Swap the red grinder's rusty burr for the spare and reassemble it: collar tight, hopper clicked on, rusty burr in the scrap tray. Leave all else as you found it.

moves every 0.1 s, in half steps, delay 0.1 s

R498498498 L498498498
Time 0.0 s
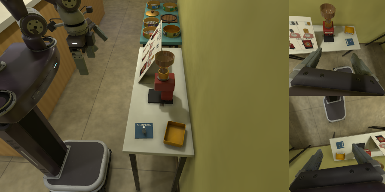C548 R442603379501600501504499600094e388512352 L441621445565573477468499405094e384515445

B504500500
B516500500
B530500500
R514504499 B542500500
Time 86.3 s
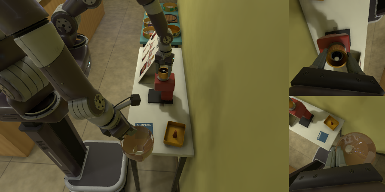C548 R483632325538589525555500416006e431521327 L521669442501600500413501549058e483553439

L498502500500610502500
L498502500500608502500
L498502500500608502500
L500502500500610502500
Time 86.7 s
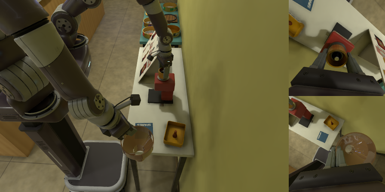C548 R483632325538589525555500416006e431521327 L521669442501600500478500598058e483553439

L500502500502608502500
L500502500502608502500
L500502500500610502500
L500502500500610500500
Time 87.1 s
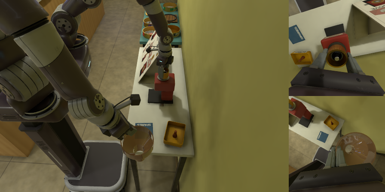C548 R483632325538589525555500416006e431521327 L521669442501600500557500582058e483553439

L498502498500608500500
L498502498500608500500
L498502498500610500500
L498502498500610500500
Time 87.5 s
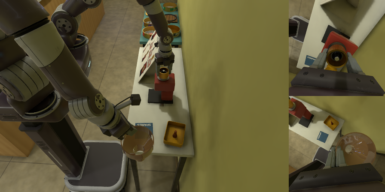C548 R484632325538589525555500416006e431521327 L521669442500600500599500513058e483553439

L498502498500608500500
L498502498500608500500
L498502498500608500500
L498502498500610502500
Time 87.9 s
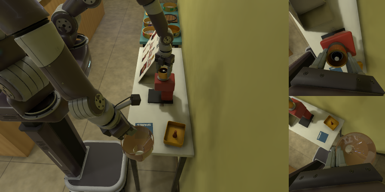C548 R484632325538589525555500416006e431521327 L521669442501600500576500435058e483553439

L498502498500602502500
L498502498500562500500
L496502500500522500500
hold
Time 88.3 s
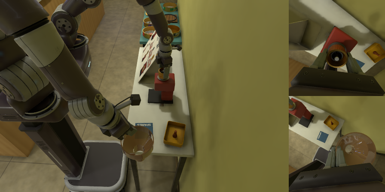C548 R483632325538589525554500416006e431521327 L521669442501600500529500404058e483554439

hold
L498498500
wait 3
L498498500500500500510
L498498500500500500509
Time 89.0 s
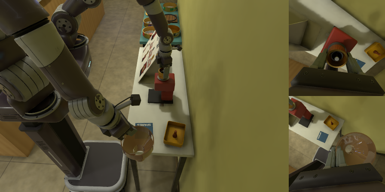C548 R484632325538589525555500416006e431521327 L521669442501600500527500404058e483553439

hold
hold
L498498500500498500500
L498500500500466500500
L498502500500424500500
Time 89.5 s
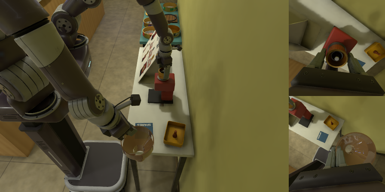C548 R484632325538589525555500416006e431521327 L521669442500600500528500404067e483553439

L498502500500404500500
L498500500500402500500
L496498500502400500500
L498498500502400500500
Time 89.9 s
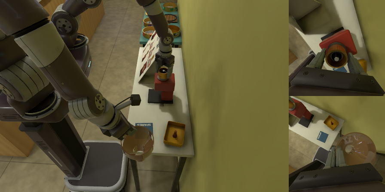C548 R484632325538589525555500416006e431521327 L521670442500600500581500441067e483554439

L498498500500400500500
L498500500500400500500
L498498502500400500500
L498498502500400500500
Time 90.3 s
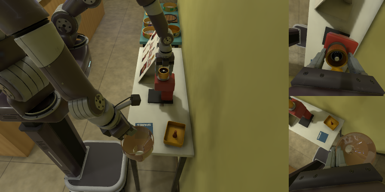C548 R484632325538589525555500416006e431521327 L521669442500600500600500505067e483554439

L498498500500402500500
L496500500502402500500
L498498500502400500500
L498498500500400500500
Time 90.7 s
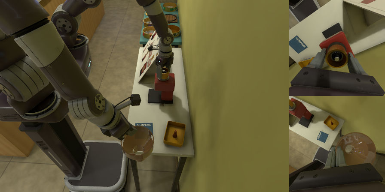C548 R484632325538589525555500416006e431521327 L521670442500600500561500579067e483554439

L498498500500400500500
L498498500500400498500
L498498500500402498500
L498498500500402500500
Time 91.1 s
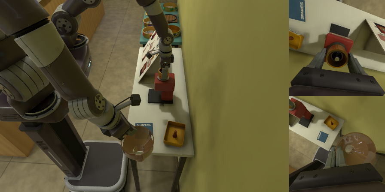C548 R484632325538589525555500416006e431521327 L521669442500600500487500599067e483554439

L498498500500400500500
L498498500500400500500
L498498500500400500500
L498500502500400500500
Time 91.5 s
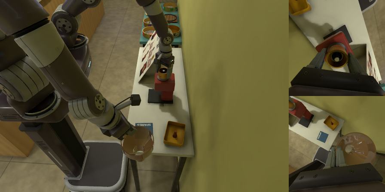C548 R484632325538589525555500416006e431521327 L521669442500600500422500563067e482554439

L498500502502402500500
L498498500502404500500
L498498500500434498500
L498498500
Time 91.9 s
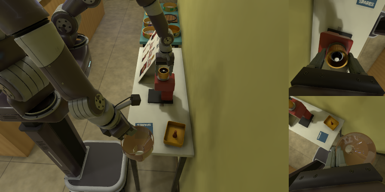C548 R484632325538589525555500416006e431521327 L521670442499600500400500492067e483554439

L498498500500496500500
L498498500500500500460
L498498500500502500460
L498498500500502500460
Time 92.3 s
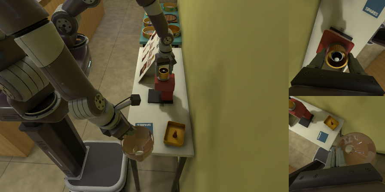C548 R484632325538589525555500416006e431521327 L521670442500600500402500480067e482554439

L498498500500500500490
L498498500500500500490
L498498500500500500490
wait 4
L498498500500542500500
L498498500500586500500
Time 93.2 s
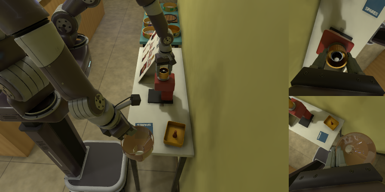C548 R484632325538589525555500416006e431521327 L521670442500600500402500481058e482554439

L498498500500600500500
L498498500500600500500
L498498500500598500500
L498498500500598500500
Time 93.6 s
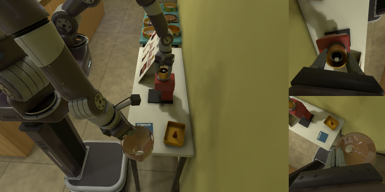C548 R484632325538589525555500416006e431521327 L521670442500600500413500550058e482554439

L498498500500600502500
L498498500500600502500
L498498500500600502500
L498498500500600502500
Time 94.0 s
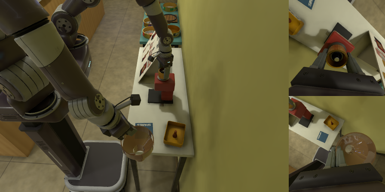C548 R483632325538589525555500416006e431521327 L521670442501600500472500596058e482554439

L498498500500600502500
L498498500500600502500
L498498500500598502500
L498498500500598502500
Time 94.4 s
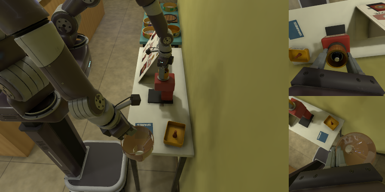C548 R484632325538589525555500416006e431521327 L521670442501600500547499588058e482554439

L498498500500600502500
L498498500500600502500
L498498500500600502500
L498498500500600502500
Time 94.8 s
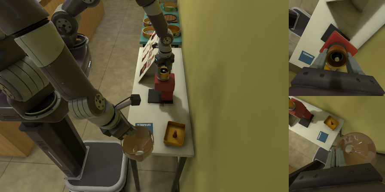C548 R484632325538589525555500416006e431521327 L521670442501600500592499539058e482554439

L498498500500600502500
L498498500500600502500
L498498500500598502500
L498498500500598502500
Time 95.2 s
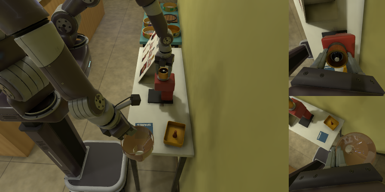C548 R484632325538589525555500416006e431521327 L521670442501600500589499455058e482554439

L498498500500600502500
L498498500500594502500
L498498500500556502500
L498498500500518502500
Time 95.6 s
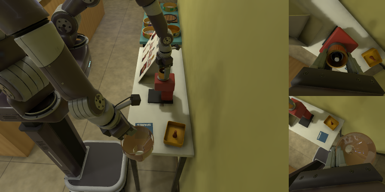C548 R484632325538589525555500416006e431521327 L521670442501600500535500406058e482555439

hold
hold
L498498500500500502510
hold
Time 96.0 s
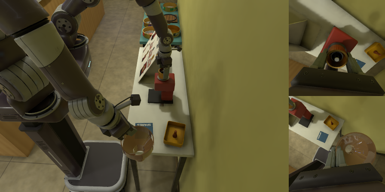C548 R484632325538589525555500416006e431521327 L521670442501600500527500404058e482555439

hold
hold
L496498500500494500500
L496498500502458500500
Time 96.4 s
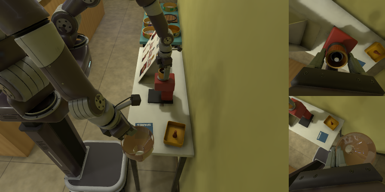C548 R484632325538589525555500416006e431521327 L521670442500600500527500404068e482555439

L498498500502418500500
L498498500500402500500
L498498500500400500500
L498498502500400500500
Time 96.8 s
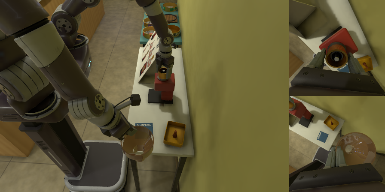C548 R484632325538589525555500416006e431521327 L521670442500600500571500430068e482555439

L498498500502402500500
Re498500500 L498498500502402500500e506496498
L498500500500400498500
L498500500500400498500
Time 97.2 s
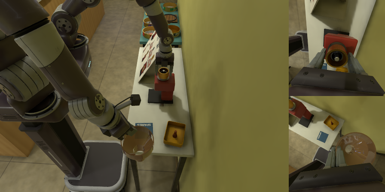C548 R483632325537589525555500416006e431521327 L521670442500600500600500499068e483554439

L498498500500400500500
L498498500500400500500
L498498502500400500500
L498498502500402500500
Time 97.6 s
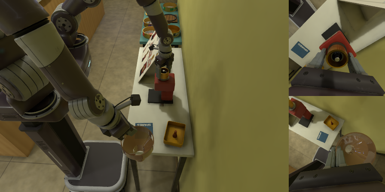C548 R484632325538589525555500416006e431521327 L521670442500600500572500569068e483554439

L498498500500402500500
L498498500500400500500
L498498500502400500500
L498498500502400500500
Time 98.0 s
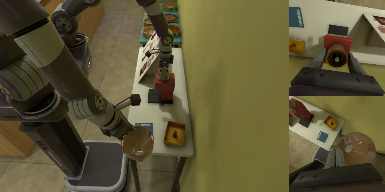C548 R484632325538589525555500416006e431521327 L521670442500600500503500600068e483554439

L498498500500400500500
L498498500500400498500
L498498500500402498500
L498498500500402500500
